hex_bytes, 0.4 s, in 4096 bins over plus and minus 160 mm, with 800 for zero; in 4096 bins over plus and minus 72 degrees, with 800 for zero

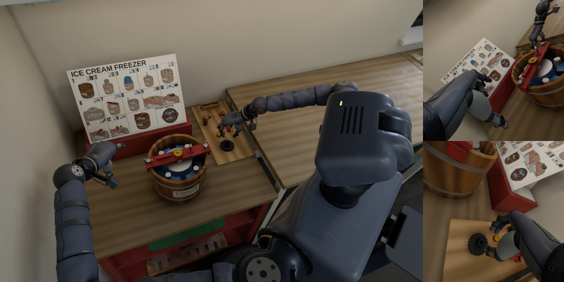R 140 963 809, 0 100 0, -98 0 18, 36, tips 15 21 124, 23 72 125, 6 73 125, -10 40 66, -21 39 59. L -266 767 511, 8 94 33, -23 34 -91, 68, tips 15 10 123, 15 -103 124, 6 -43 75, -10 -41 66, -22 -40 59. Base. Camera 1063, 5 78 62, 100 -6 0

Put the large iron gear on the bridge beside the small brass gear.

7F97FC81D800800800A048008008008008008008008008008008008008008008008008008008008008004A1800800800800800800800800800800800800800800800800800800
